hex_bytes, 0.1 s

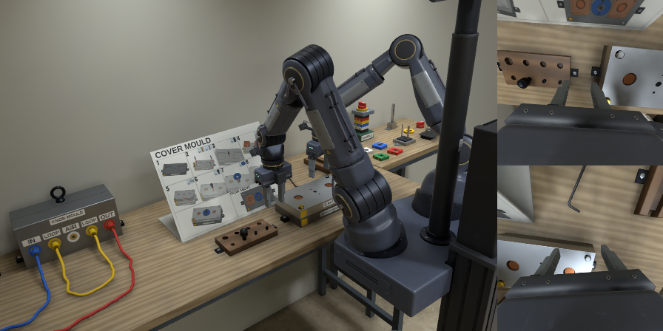R 210 640 1346, -5 100 5, 70 0 72, 80. L 36 638 1135, 0 100 0, 84 0 54, 42. Base. Camera 732, -3 41 91, 100 7 0

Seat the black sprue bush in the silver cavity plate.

91681A83A81485370F4647C76E98178008008009EB800800800
